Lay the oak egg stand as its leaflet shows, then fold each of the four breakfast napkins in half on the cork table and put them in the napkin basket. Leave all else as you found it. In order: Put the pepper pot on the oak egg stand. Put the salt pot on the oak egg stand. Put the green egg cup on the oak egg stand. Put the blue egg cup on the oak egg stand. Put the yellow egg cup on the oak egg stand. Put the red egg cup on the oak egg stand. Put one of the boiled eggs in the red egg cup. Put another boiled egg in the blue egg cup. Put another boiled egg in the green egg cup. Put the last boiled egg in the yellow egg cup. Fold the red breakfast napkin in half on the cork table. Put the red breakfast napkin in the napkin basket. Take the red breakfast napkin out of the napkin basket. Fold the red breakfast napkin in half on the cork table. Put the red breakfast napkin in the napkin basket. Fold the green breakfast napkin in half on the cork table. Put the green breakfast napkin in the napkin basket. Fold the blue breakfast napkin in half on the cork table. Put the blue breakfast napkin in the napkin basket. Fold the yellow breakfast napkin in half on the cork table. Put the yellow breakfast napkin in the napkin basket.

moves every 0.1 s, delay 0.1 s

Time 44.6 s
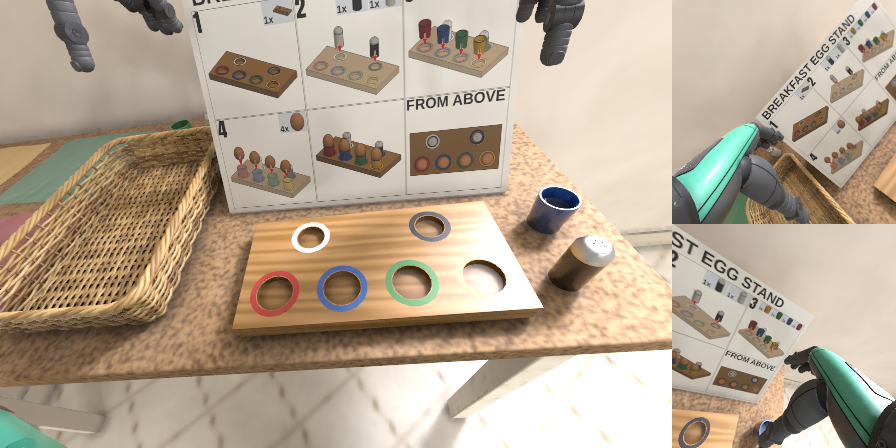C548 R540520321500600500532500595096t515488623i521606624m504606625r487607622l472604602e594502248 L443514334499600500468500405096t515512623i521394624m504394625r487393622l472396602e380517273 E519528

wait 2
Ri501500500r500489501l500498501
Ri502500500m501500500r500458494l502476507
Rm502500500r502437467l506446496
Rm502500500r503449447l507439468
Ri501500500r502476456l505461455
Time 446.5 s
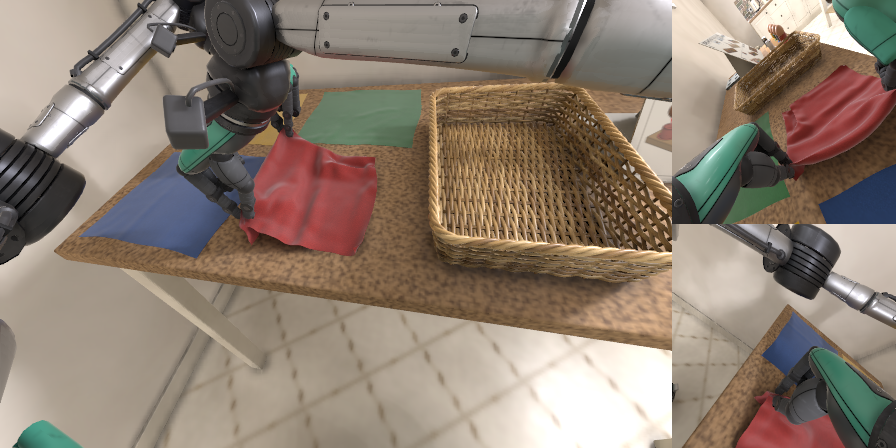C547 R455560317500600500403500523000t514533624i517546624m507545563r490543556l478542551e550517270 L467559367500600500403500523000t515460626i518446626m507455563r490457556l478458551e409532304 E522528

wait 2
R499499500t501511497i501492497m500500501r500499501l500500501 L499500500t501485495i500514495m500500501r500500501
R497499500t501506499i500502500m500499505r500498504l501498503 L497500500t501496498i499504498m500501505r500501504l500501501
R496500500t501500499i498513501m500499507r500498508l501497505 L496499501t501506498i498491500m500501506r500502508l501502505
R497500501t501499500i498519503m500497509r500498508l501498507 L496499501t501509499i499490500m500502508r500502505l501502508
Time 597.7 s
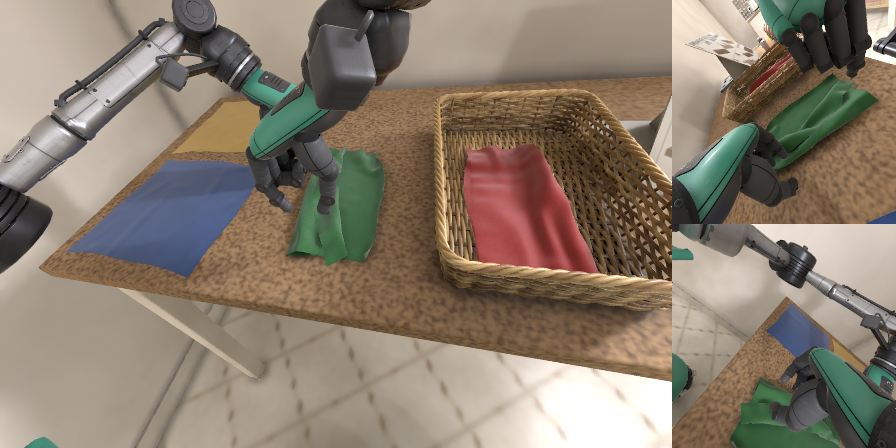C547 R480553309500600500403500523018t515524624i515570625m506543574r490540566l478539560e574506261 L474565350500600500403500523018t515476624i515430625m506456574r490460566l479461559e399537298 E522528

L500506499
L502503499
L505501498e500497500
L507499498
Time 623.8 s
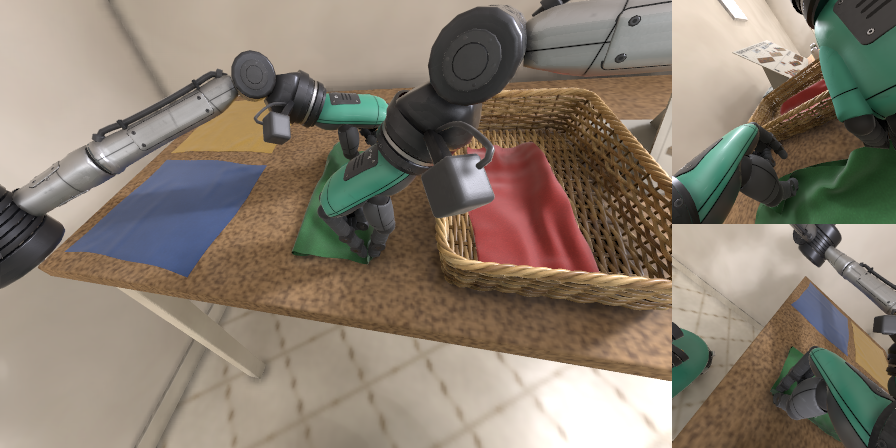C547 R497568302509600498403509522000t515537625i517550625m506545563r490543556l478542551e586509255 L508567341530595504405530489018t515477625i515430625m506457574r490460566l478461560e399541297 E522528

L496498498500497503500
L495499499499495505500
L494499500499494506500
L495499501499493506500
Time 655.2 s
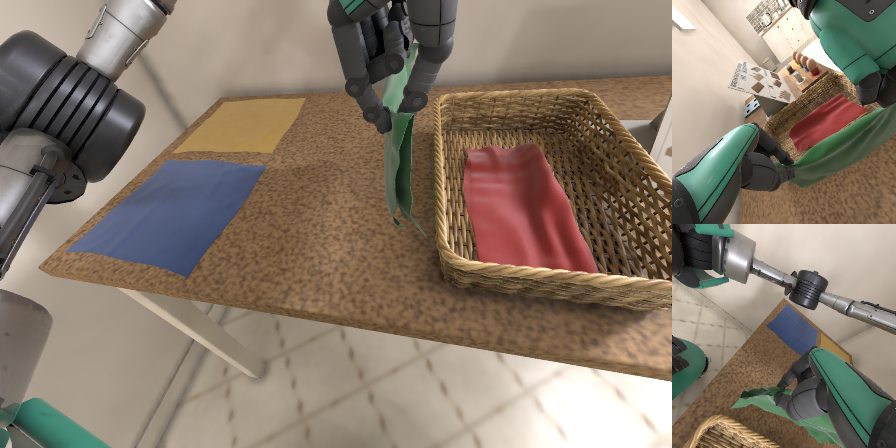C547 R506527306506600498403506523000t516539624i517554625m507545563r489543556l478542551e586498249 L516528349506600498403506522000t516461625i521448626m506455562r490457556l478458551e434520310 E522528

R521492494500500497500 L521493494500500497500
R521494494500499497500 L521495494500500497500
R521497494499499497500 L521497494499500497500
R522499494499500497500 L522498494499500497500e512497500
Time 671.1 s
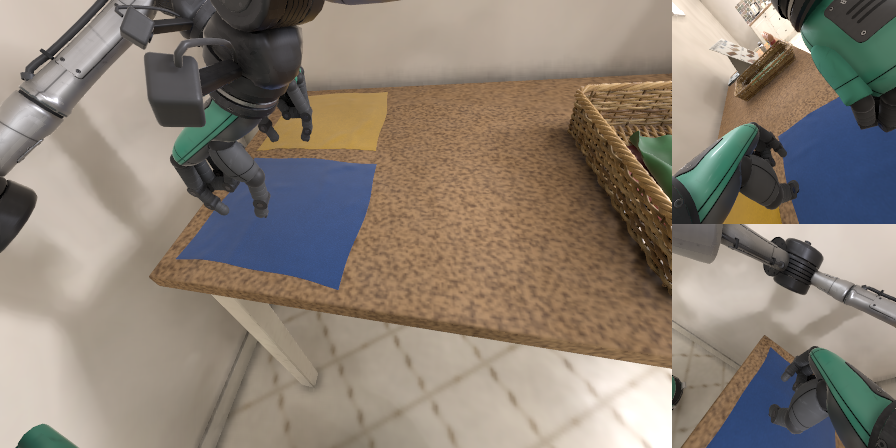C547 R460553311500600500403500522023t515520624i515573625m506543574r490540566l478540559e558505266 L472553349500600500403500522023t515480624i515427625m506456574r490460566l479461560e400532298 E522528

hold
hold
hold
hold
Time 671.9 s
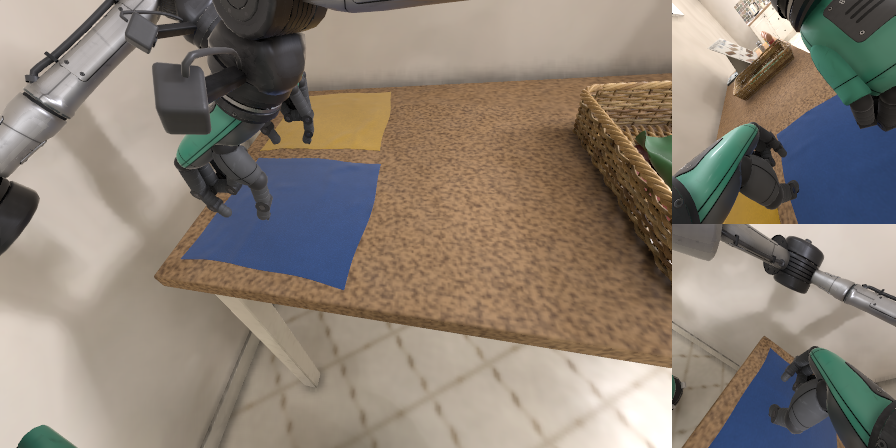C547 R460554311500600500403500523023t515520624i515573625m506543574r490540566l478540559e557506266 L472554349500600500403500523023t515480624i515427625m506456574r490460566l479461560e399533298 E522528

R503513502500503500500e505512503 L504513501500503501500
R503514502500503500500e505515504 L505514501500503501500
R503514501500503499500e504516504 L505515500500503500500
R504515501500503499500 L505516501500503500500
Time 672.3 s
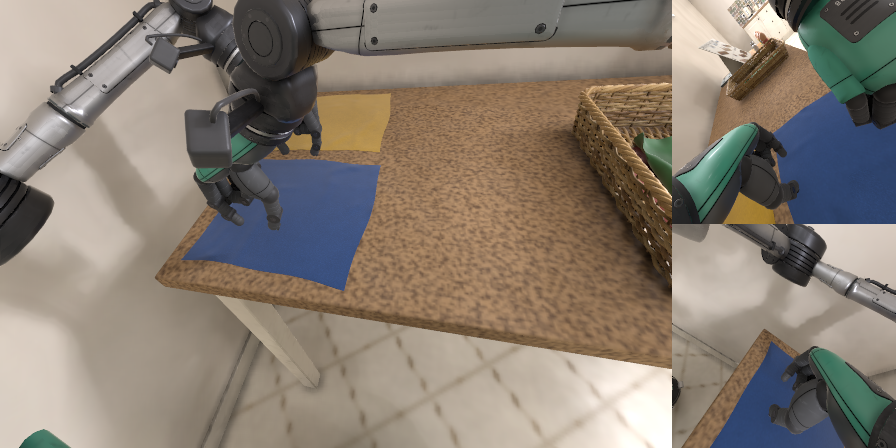C547 R462561312500600500404500528023t515520624i515573625m506543574r490540566l478540559e559510267 L475561350499600500404499528023t515480624i515427625m506456574r490460566l479461560e401534299 E522528

R504514502500503500500e506510501 L505514501501503501500
R503515502500503500500e505514502 L504515500501503501500
R502513501500502500500e503512502 L503514500500502500500
R501511500 L501511501
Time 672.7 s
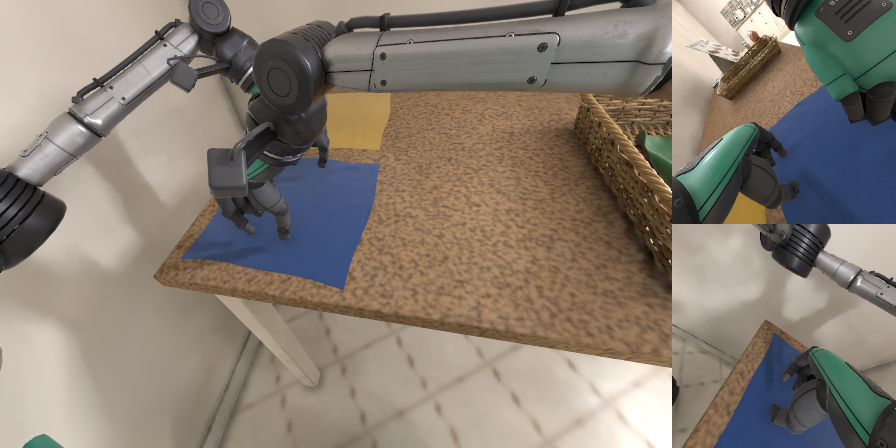C547 R463567313501600499405501532023t515520624i515573625m506543574r490540566l478540559e561516268 L476567350498600501405498532023t515480624i515427625m506456574r490460566l479461560e402536300 E522528

R500508500 L500508500
R500506499 L500506499
hold
hold
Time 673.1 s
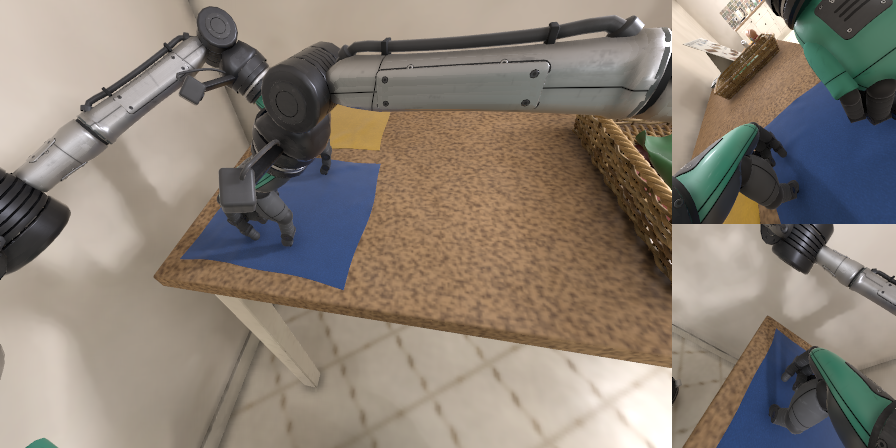C547 R464570313501600500405501532023t515520624i515573625m506543574r490540566l478540559e561518269 L477570350499600500405499532023t515480624i515427625m506456574r490460566l479461560e402538300 E522528

R500502500
hold
Rt500502500i500498500 Lt500497500i500501500
R501502499501500500500t500508500i500493500 L498501501t500491500i500507500
R503502499501500501500t500511500i500489500 L497501501t500488500i500511500
R504502499500500501500t500510500i500488500 L496502501
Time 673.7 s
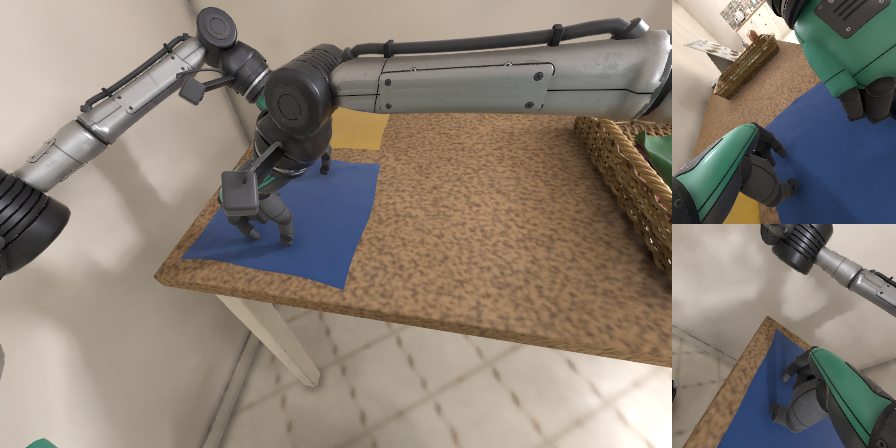C547 R464570313499600501405499532018t515524624i515572626m506543574r490540566l478540559e562518269 L476570350499600500405499532018t515475624i515427625m506456574r490460566l479461560e402538300 E522528

R505502499t501510498i502486497m500500499r500500499l501500499 L496502502t500496500i500507500
R505503499t503523492i505472490m500500497r500500497l501500498 L495502502t500498500i501508499
R504502499t504531486i507467484l501500497 L495503502t501490497i502516496m500500499r500500499l500500499
R502501499t503525489i504477489m500500497r500500497 L495503501t503478492i505528491m500500497r500500497l500500497
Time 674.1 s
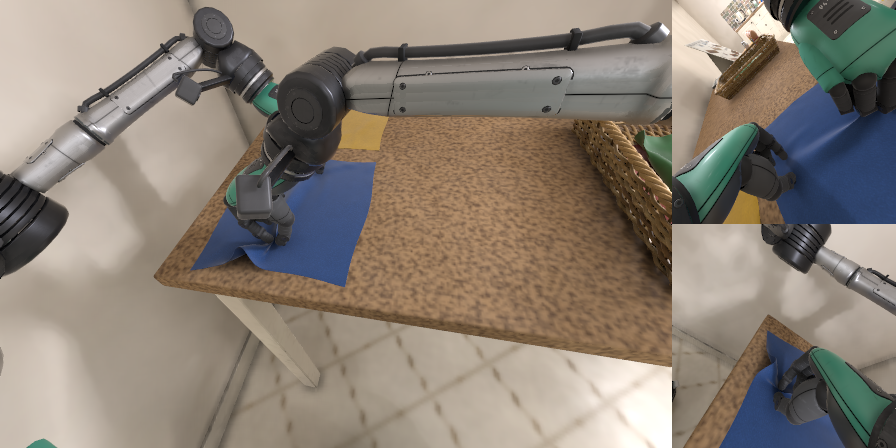C547 R465570312499600501405498532000t516541621i518552621m506543572r490540564l479540558e564519268 L475570351500600500405499532009t515468624i514432626m506456574r490460566l479461560e401538300 E522528

R502500500t502518491i503484492m500500497r500500497l500500498 L495502501t503475490i505530488l501500497
R503499500t499490504i498511505m500500504r500500503l500499503 L496500501t502485494i503516493m500500497r500500497
R504499499t500497502i499505502m500500504r500500503 L496500500t500488496i501513495m500500497r500500497l501499498
R503500499t501507498i501494498m500500501r500501500l500500501 L497500500t499491497i499510496m500500497r500500497l500500498
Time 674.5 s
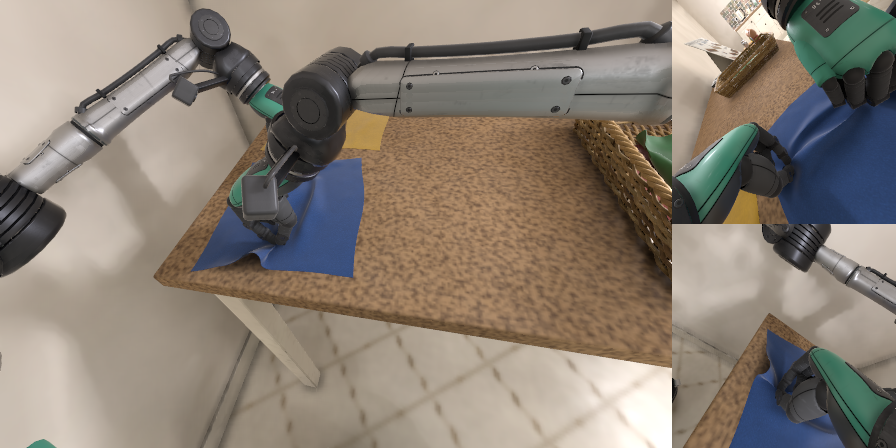C547 R467570312499600501405499532000t515540622i517554623m506543572r490540564l479539558e565519268 L474571351499600500405499532000t517459622i519445623m506456570r490460563l479461557e401538299 E522528

R503501500t501511496i501490496m500500497r500500497l501500497 L497501500t500494498i500508497m500500497r500500497l500500498
R503501500t501506499i501495499r500500497 L496501501t500497499i500505499m500500497r500500497l500500498
R503500499t500501500i500500501m500500497r500500497l501501497 L496501501t500499500i500503500m500500497l500499498
Rt500499501i500501501m500500497r500500497l501501498 Lt500501501i500501500m500500497r500499498l500499498
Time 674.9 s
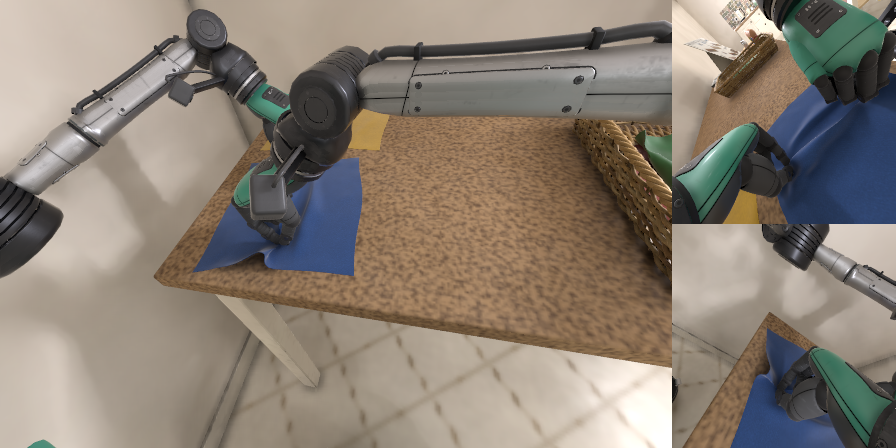C547 R468570312499600501405499532000t515542622i517553623m506543571r490540562l479539556e566519267 L473571351499600500405499532000t516459622i517444624m506456567r490460560l479460554e400538299 E522528

Rt500498501i500501501m500500497r500501497l500501498 Lt500502501m500500499r499498500l500499499
Rt500498501i499501501m500501498r500501499 Li499500500m500500502l500500501
Rt500498501i499502501m500501500l500500501 Lt500502501i500499501m500500503r500500502l500501502
Rm500500502r500501502 Lt500502501m500500504r500500503l500501503
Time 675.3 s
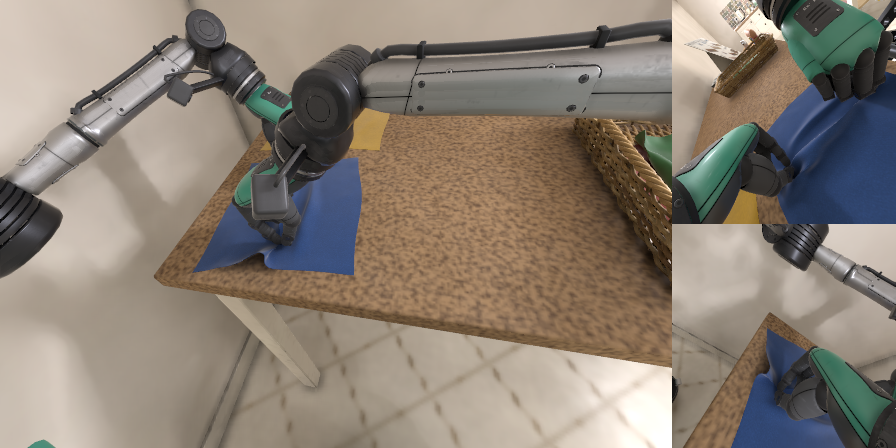C547 R468570312499600501405498532000t515540623i516554624m506544567r490541559l479540554e567519267 L472571351499600500405499532000t515461623i516444624m507456566r490458559l478459553e400538299 E522528

Rm500500503r500500503l500500502 Lm500500504r500501503l501501503
Rl500500502 Lr500500503
Rt500498501m500500502r500500502 Lm500500502l501500502
Ri500503501m500500502l500500502 Lm500500502r500500502
R500498501t500494501i499507501r500500502 L500498500t500504501i499495501l500500501
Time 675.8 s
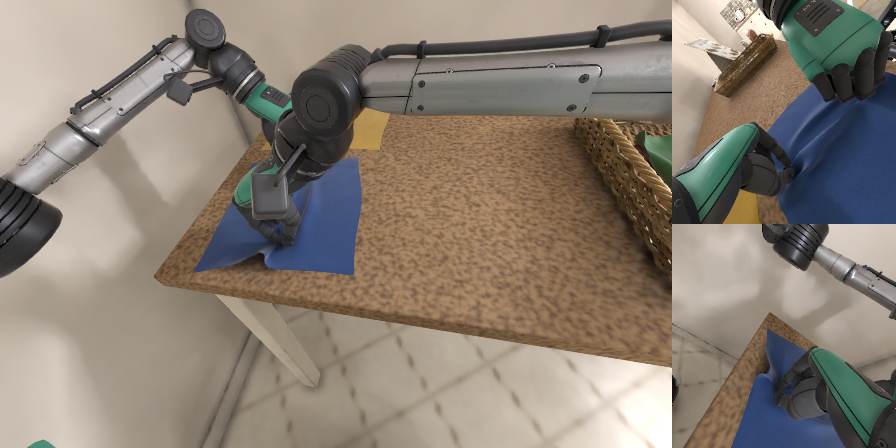C547 R468570312499600501405499532000t515540623i516555624m506544570r490541562l479540556e567519267 L472570351499600500405499532000t515462624i517444625m507456571r490459563l479461557e400538299 E522528

R499493501t500483502i499516502m500500502 L500493500t500515501i499486501m500500502r500500502l500500502
R498489500t500476501i499522501m500500502r500500502l500500501 L500488500t500522500i499479500m500500502r500500502
R498487499t500479500i499519500m500500502l500500501 L500486499t500520500i499481500
R498488499r500500502 L500488499t500512499r500501501
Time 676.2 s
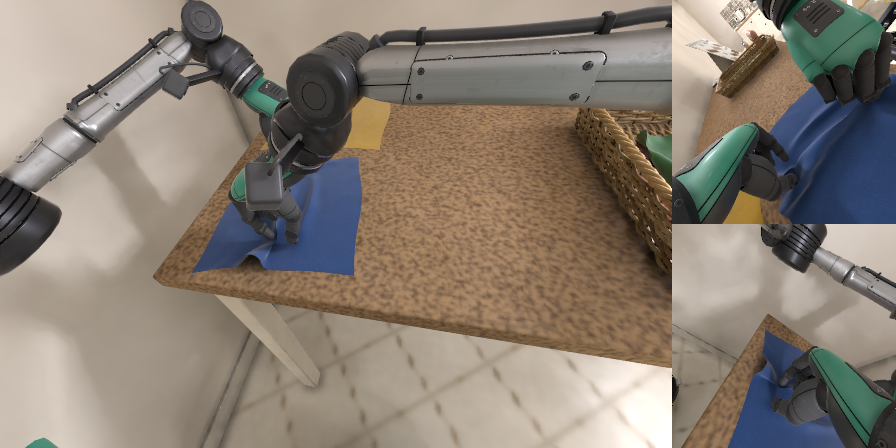C547 R468567312499600500405499532016t515526625i515569626m506544573r490541564l478540558e566518267 L472568351499600500405499532016t515474625i516431626m507456573r490459565l479461559e400537298 E522528

R498491500 L500491499
R499493501l501499501 L500493500
R499494501 L500494500
hold
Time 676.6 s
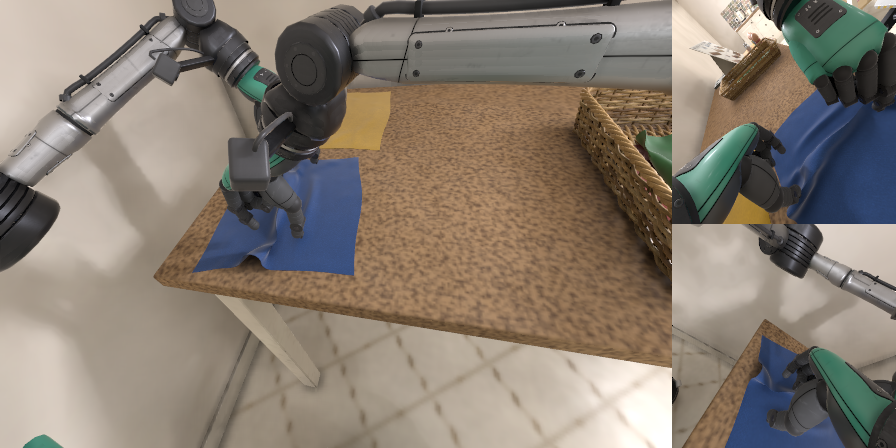C547 R467563312499600500405499532034t515513625i515580626m506544574r490541566l478540559e566517267 L472564351499600500405499532033t515486624i515420626m507456574r490460566l479460559e401536299 E522528

hold
R500500499
hold
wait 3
R500502501500498500500 L499501498500499500500
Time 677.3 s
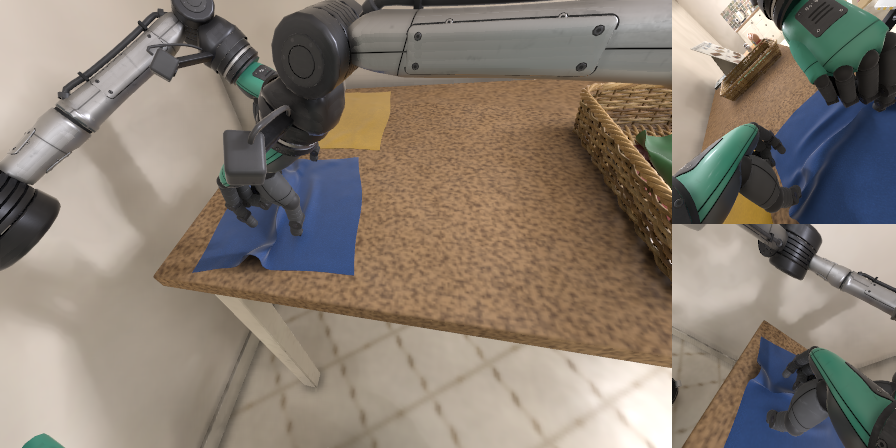C547 R467563312499600501405499532034t515513625i515581626m506544574r490541566l479539560e565516267 L472563351499600500405499532033t515486624i515420626m507456574r490460566l479460559e401536299 E522528

R499504503500496501500 L499503495500497500500
R499505504500493501500e497507502 L498505493500494500500
R499507505500491501500 L497506492500493499500
R499508505500490501500 L496507490500491499500
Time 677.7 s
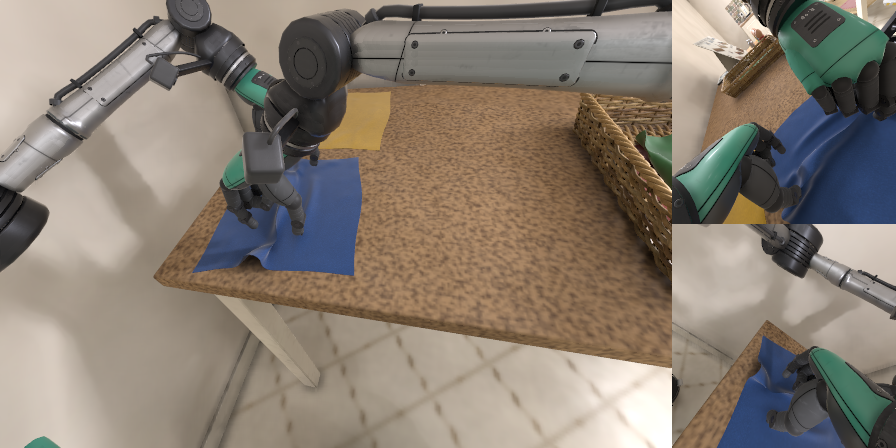C547 R467564313498600501403498525034t515513625i515581626m506544574r490541566l479539560e565519268 L471565349499600500404499526033t515486624i515420626m507456574r490460566l479460559e398536297 E522528

R498509505500490501500 L496509490499490499500
R499509503501494501500 L497509493499493499500
R500509502 L498509496
R500507501500500500500 L499508498
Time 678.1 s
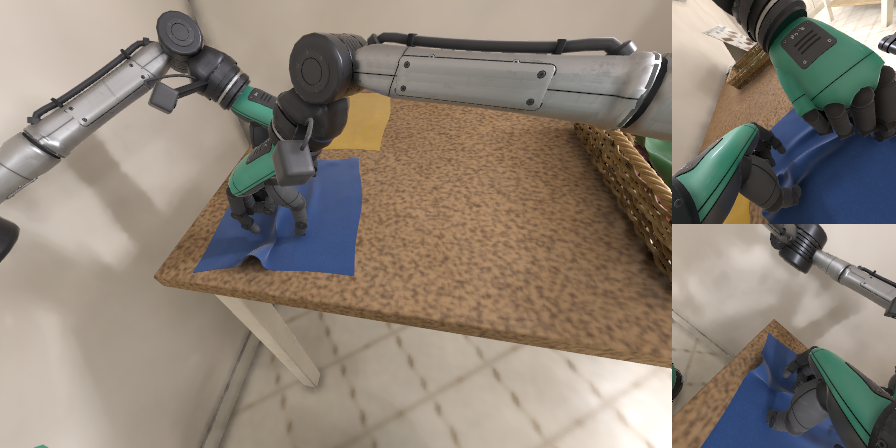C547 R466569315497600501401497514034t515513625i515581626m506544574r490541566l479539560e562524269 L470569346500600500401500515033t515486624i515420626m507456574r490460566l479460559e392537292 E522528

R500504500 L500506499
R500503500
Rt500501500
L500501500
hold
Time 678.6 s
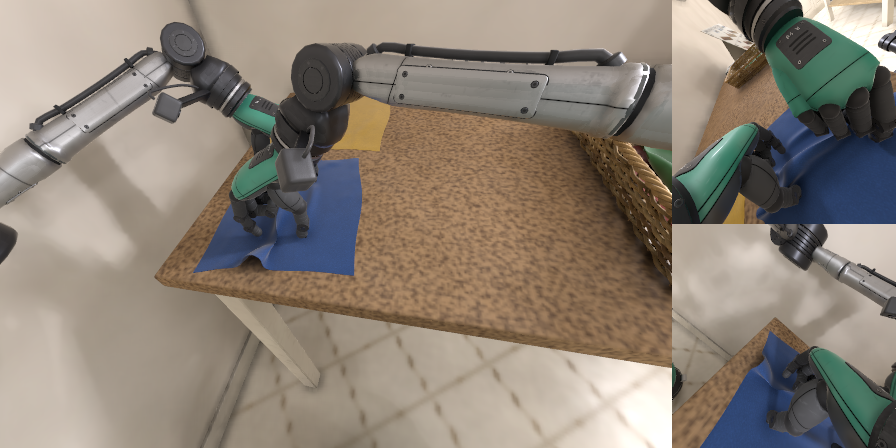C547 R466570316497600501401497514034t515513624i515581626m506544574r490541566l479539560e562525269 L470571346500600500401501515033t515486624i515420626m507456574r490460566l479460559e392537292 E522528

Rt500503500i500497500 Lt500497500i501503499
R499502500t500508500i500492500 L498501500t500491500i500509499
R497502500t500512500i500488500 L497501500t500488500i500512500
R496502500i500494500 L497501501t500494500i500504500
R495502501t500500499i500494500 L497501501t501480496i502516496m500500498r500499498l500500498
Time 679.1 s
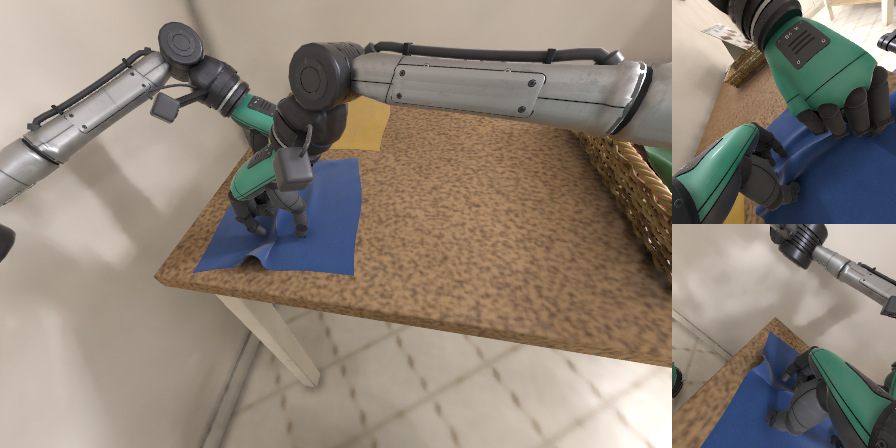C547 R466570316497600501401497514028t515514625i515572626m506544574r490541566l479539560e561525270 L469571346500600500401500515023t515481624i515429625m507456574r490460566l479460559e391537292 E522528

R495503501t501509498i501490498r500500499l500500499 L497501501t503468490i504529490m500500497r500500497
R495503500t502522496i503479494m500500497r500500497l500500498 L497501501t504466488i505531488m500500497r500500497l501500497
R496502500t503537491i505471488l500500497 L497500501i503519492m500500497r500500497
R496502500t504537489i505474488m500500497r499500497 L496500500t501488496i502510497m500500497r500500497l501499498
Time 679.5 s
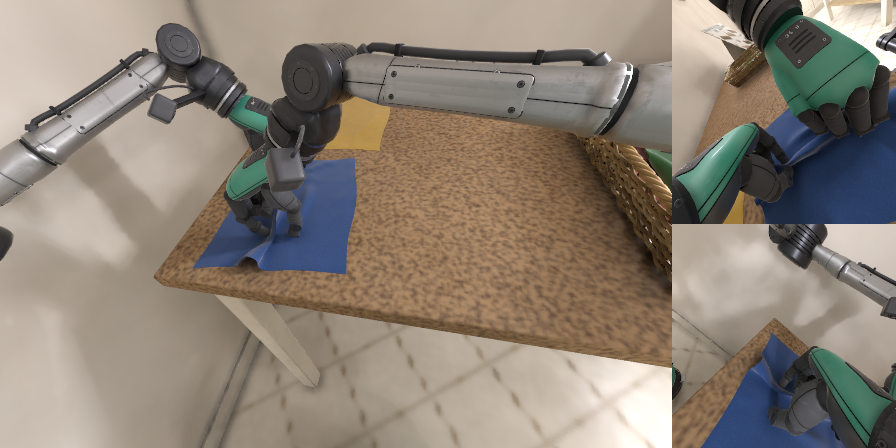C547 R464570316497600500401497514011t515524623i517556622m506544572r491541565l479539558e560525270 L468571346500600500401500516000t516461620i517447620m507456571r490460563l479460557e391537291 E522528

R496501500t502520493i503486494m500500497r499500497l501501497 L496500500t500495499i499504499m500500497r500500497l500500498
R497500500t501510497i501494499m500500497r500500497 L497499500t498500501i493499501m500500497r500500497l500500498
Rt500505499i500498501m500500497r500500497l501501498 Lt500502502m500500497l500500498
Rt500503500i500500502m500500497r500500497l500500498 Lt500503502i498498501m500500497r500499497l500499498
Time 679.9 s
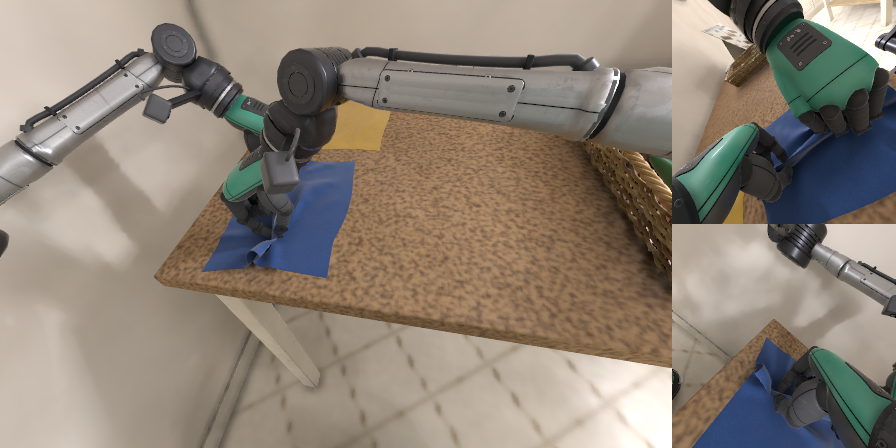C547 R463570316497600501401497514000t516535622i518549620m506544569r490541561l479540555e559526270 L466571346500600500401500515000t516460621i517445622m507456567r490460560l479460554e390537291 E522528

Rt500501500i499502502m500500497l500500498 Lt500503502i499498502
Rt500500501i500502502m500500497r500501497l500500498 Lt500503502i499497502r499498499
Rt500499501i500502502r500501499l500501499 Lt500503501i500497501m500500502r499499501l500500501
Rt499498501i499503501m500500501l500501501 Lt500502501i500498501m500500503r500500503l500501502
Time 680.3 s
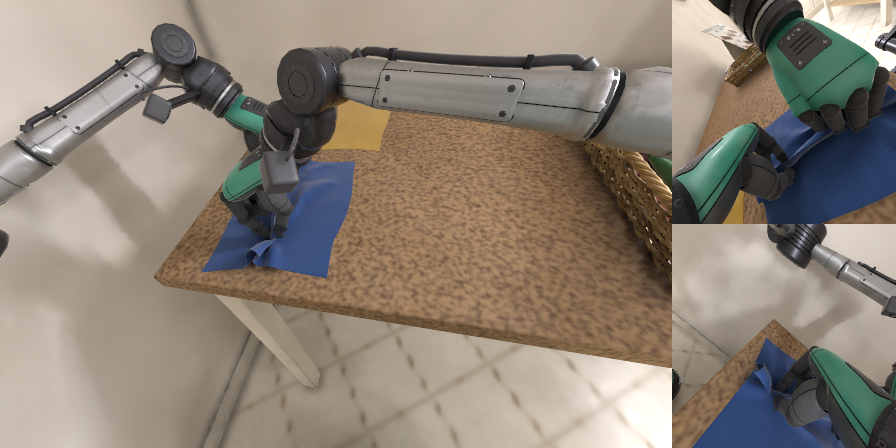C547 R463570316497600501401497514000t516535623i517551623m506544565r490541558l479540552e559526270 L466571346500600500401500515000t515463623i516444624m507456565r490459558l479459552e390537290 E522528

Ri499502501m500500503r500500502l500500502 Lm500500504r500501504l500501503
Rm500500504r500500503l500499503 Lr500500502l500500502
Rt499495502i498511502m500500505r500499505l500499504 L500499500t500505501i499496501m500500502r500500502l501500502
Rt499490502i498514501 L500497500t500512501i499488501m499500502r500500502l501501502
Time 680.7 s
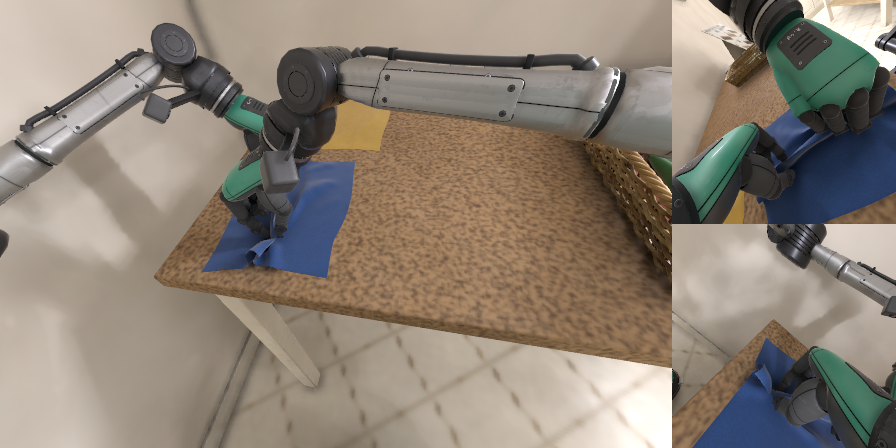C547 R463570316497600501401497514000t516534623i517553625m507544568r490541560l478540555e559526270 L466571346500600500401500516000t515464624i516443625m507456569r490459561l478460555e390537291 E522528

R500501500t499489502i498515501 L501495500t500518501i499482501r500499503l501502503
Rt499488502i499511500m500500502r500500502l500500502 L501494499501501500500t499515500i499484500m500500502r500500502
Rt499488501i500503500m500500502r500500502 L502495499t500509500m500500502r500500502l500500502e501494502
Rt499488501i500499500r500500502 L503496499500500501500m500500502e501497501
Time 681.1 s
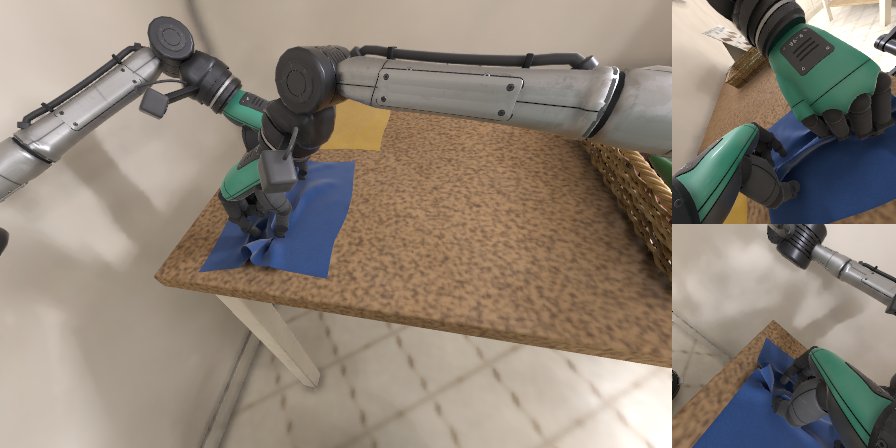C547 R463570316497600501401496514011t515530624i515569626m507544572r490540564l478540558e559526270 L467569346500600500401500516026t515482625i515424626m506456571r490459564l479462558e391537291 E522528

Rm500500502l501500501 L505497499500500501500t500502500m500500503r500500501e503499503
Rt500491501r500500501 L505499499r500501501
Rl501499501 L505499499
L505500499
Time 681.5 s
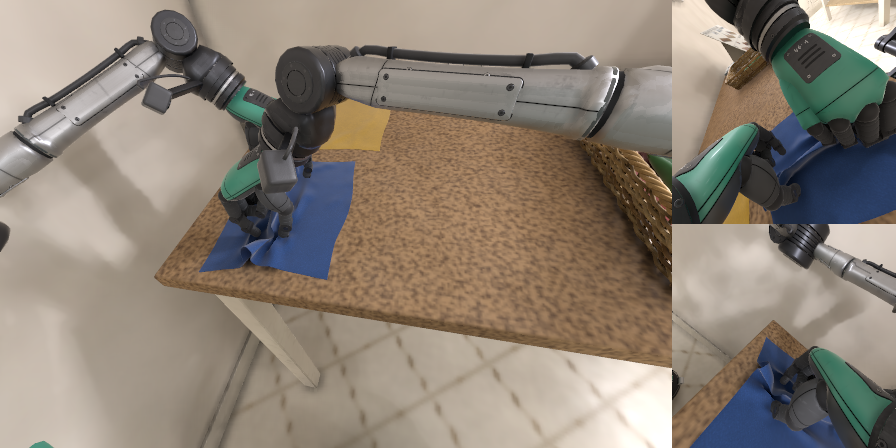C547 R463570316497600501401497514015t515525624i515568626m507544574r490540566l479540559e559526270 L469568345499600500401499517030t515484625i515422625m506456574r490460566l479461559e391536292 E522528

L505500499500501500500
L505500499
L505500499
Rt500494502 L504501499
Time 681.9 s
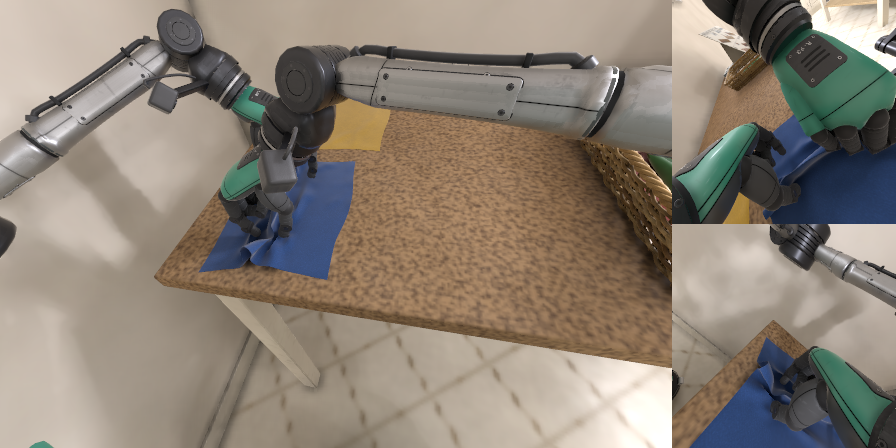C547 R463570316497600501401497514016t515525624i515568626m507544574r490540566l479539560e559525270 L471568345499600500402499517030t515484625i515422625m506456574r490460566l479461559e392536292 E522528

L503502499
hold
Rt500495501 L501503500
Rt501495501 L500504500
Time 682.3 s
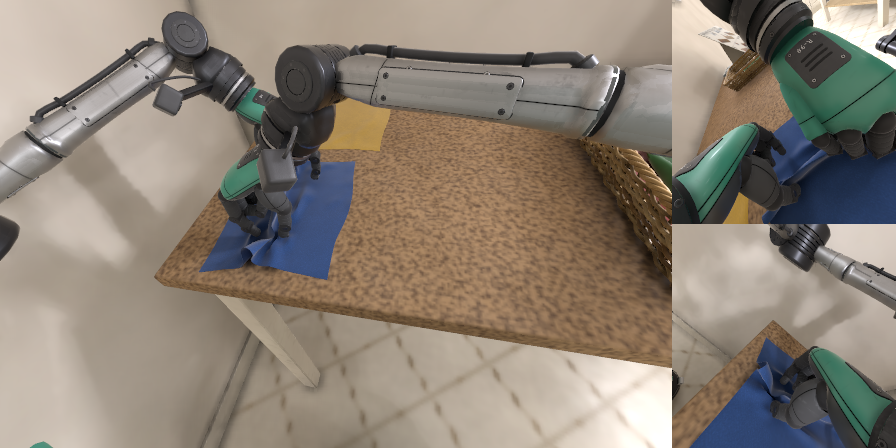C547 R463570316497600501401497514015t515525625i515568626m507544574r490540566l479539560e559525270 L472569345499600500402499517030t515484625i515422625m506456574r490460566l479461559e393536293 E522528

L500505500
hold
L500501500
hold
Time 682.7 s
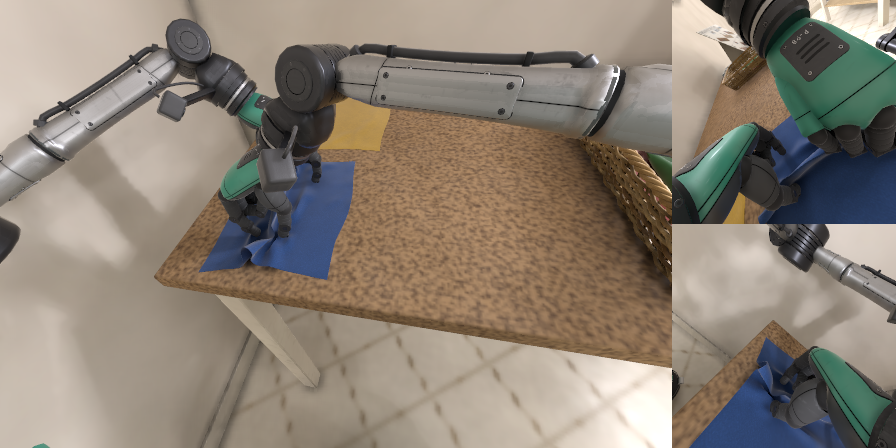C547 R463570316497600501401497514015t515526625i515568626m507544574r490540566l479539560e559525270 L472570345499600500402499517030t515484625i515422625m506456574r490460566l479461559e392537293 E522528

R500500500t501495500
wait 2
Rt500499500
hold
Rt500501500
R500501500 L500501500
R500502500t499502500 L500502500
hold
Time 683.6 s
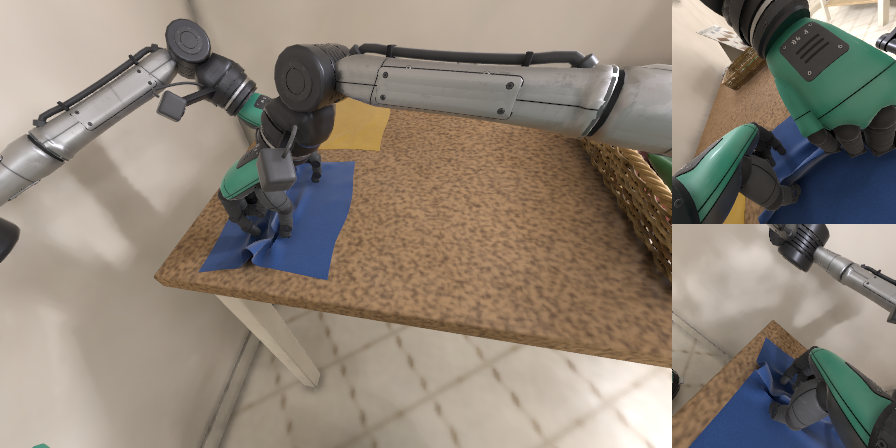C547 R463570316497600500401497514018t516523625i515568626m507544574r490540566l479539560e559525270 L472570345499600500402499517030t515484625i515422625m506456574r490460566l479461559e392537292 E522528

R500502500t499503500 L500502500
hold
Rt499504500
Rt500507500i501494500 Lt500495500i500504500
Rt500508499 Lt500489500i500510500
Rt500506499i500496500 Lt500488500i500512500
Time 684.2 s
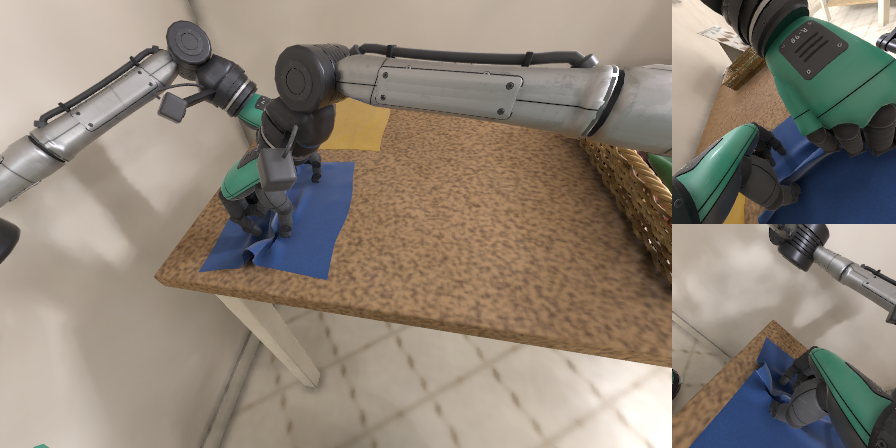C547 R463570316497600501401497514015t515525625i515565626m507544574r490540566l479539560e559525270 L472571345500600500402500517028t515483625i515423625m506456574r490460566l479461559e392537293 E522528

R499503500t501516496i501489497m500500499r500500499l500500499 Lt500488500i501513500
Rt502526492i503480492m500500497r500500497l500500497 Lt500497499i501507499
Rt502528490i504478490 Lt501483495i503521494m500500498r500500498l500500499
Rt501515494i502489495m500500497r500500497l501500497 Lt503472489i506533488m500500497r500500497l501500497
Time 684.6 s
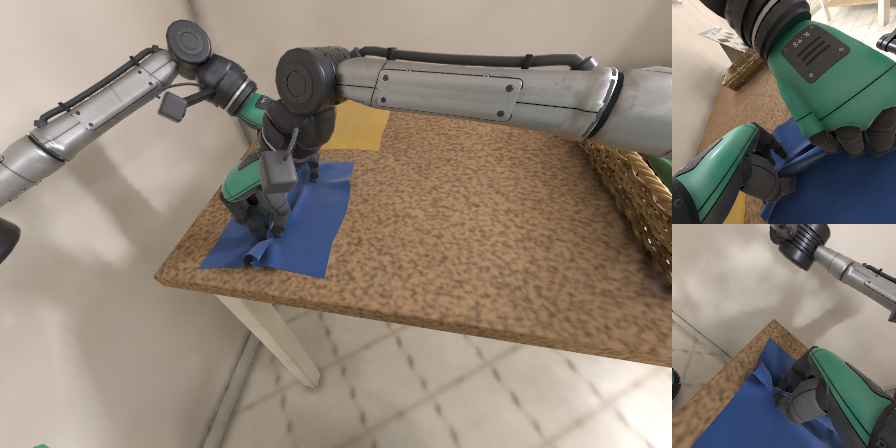C547 R463570316497600500401497514000t516538622i517553623m507544572r490540564l479539558e559526270 L472570345500600500402500517013t515471624i515430626m506456574r490460566l479461559e392537293 E522528

Rt501511496i501492497m500500497r500500497l501501497 Lt504468486i506534485m500500497
Rt501509497i501494498m500500497r500500497 Lt503478490i504520490m500500497r500500497l501499497
Rt501507498i501496499m500500497r500500497l500500498 Lm500500497r500500497l501500497
Rt500504500i500498500m500500497r500500497l500500498 Lt503480491i504519491m500500497l500500498
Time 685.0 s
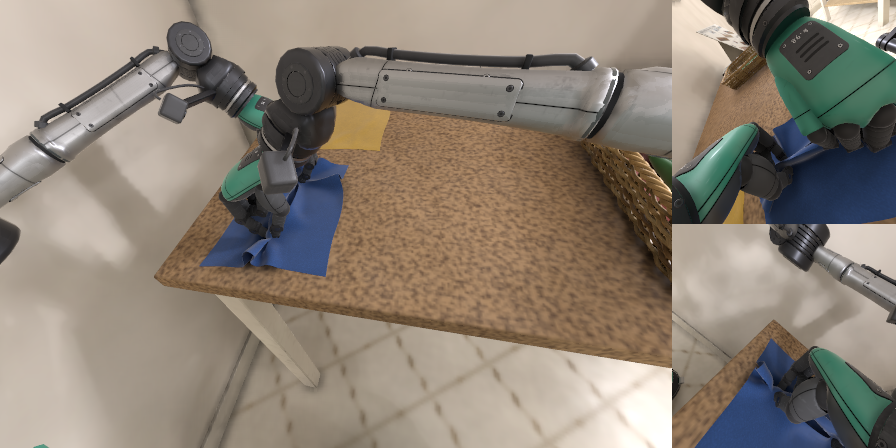C547 R463570316497600501401497514000t516539622i517553623m507544569r490540561l479540555e559526270 L472571345499600500402499517000t516460621i517446622m507456570r490460562l479461556e392537292 E522528

Rt500501500i500500501m500500497l500500498 Lt502482493i503517493m500500497r500500497l500500498
Ri500501501m500500497r499501498l500501499 L500500500500500501500t502486495i503514495m500500497l500500498
Rt499500500m500500499r499502500 L500501500t501489496i502511496m500500497r500499497l500499498
Rt500499501i500502501m500500501r500501501l500501501 Lt500492498i500508498m500500497l500499498
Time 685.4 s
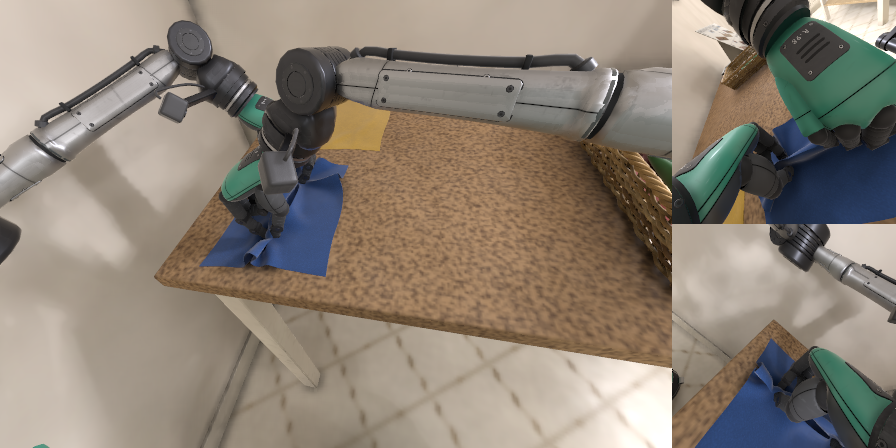C547 R463570316497600501401497514000t516539623i517554624m507544565r490540558l479540553e559526270 L472571345499600500402498517000t517459622i519446623m507456566r490460559l479461553e392537293 E522528

Ri499502501m500499503r500501503l500500502 Lt500496499i499504499m500500497
Rt499498501m500499504r500500503l500499503 Lt500499500i500501500m500499498r499499499l500499499
Rt499496501i499504500r500499503 L500501500500500501500t500499500r499498499
R500502501t499493501i499505500m499500502r500500502 Lt499500501i499499501m500500502r500499501l500499501
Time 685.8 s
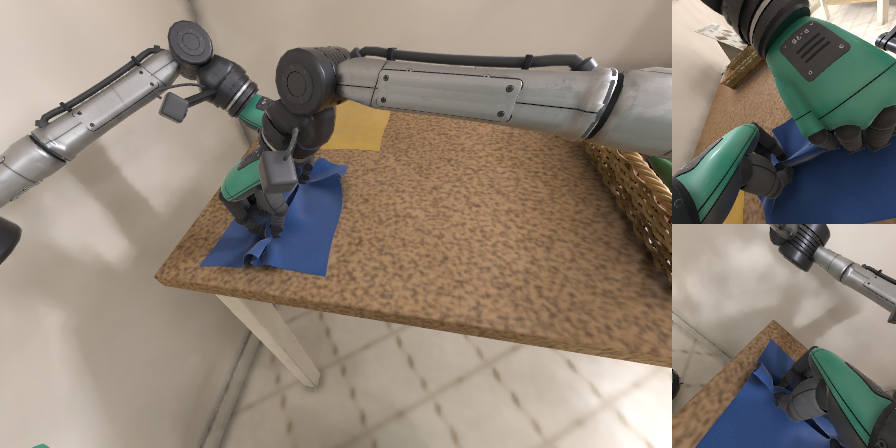C547 R463570316497600501401497514000t515539623i516556625m507543569r490541561l478540555e559526270 L472571345498600500402498517000t516460623i517446624m507456563r490459557l478459551e393537293 E522528

Rt499492501m499500502r500500502l500500502 L500501500500500501500t500501501i499498501m500501503r500500502l501500502
Rt499491501m500500502r500500502 Lt500502501i499497501m500501504r500501503l501501503
R501502500t499491502m500500502r500500502 L501502501500500501500t500501500m500500504r500501503l501501503
Rt499491502m500500502r500500502l501500502 Lm500500504r500501503l500501503
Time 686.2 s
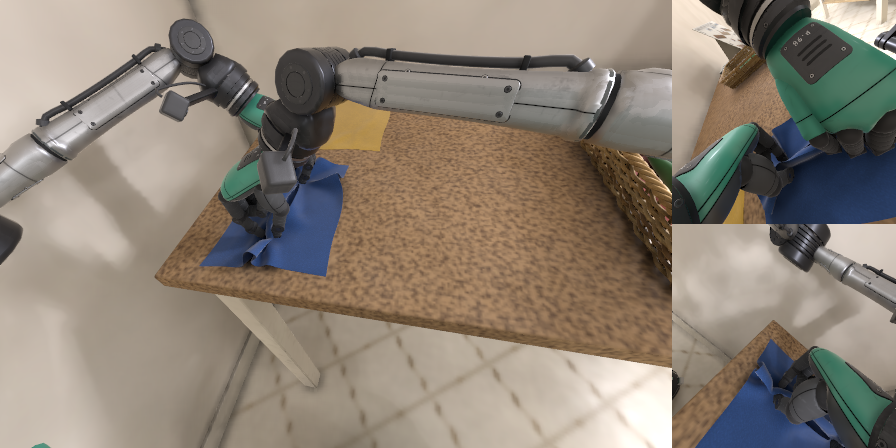C547 R463570316497600501401497514001t515536623i516560625m506543571r490541564l478540557e559526270 L472571345497600501402497517000t515461624i517445624m507456567r490459559l479459554e393537293 E522528

Rm500500502r500500502 Lt499501500m500500504r500500503l500501503
Rt500491502m500500502 Lr500500503
Lt499502501
Rt500490502 Lm500500501l500500501
Lt500499500i500499501r500500501
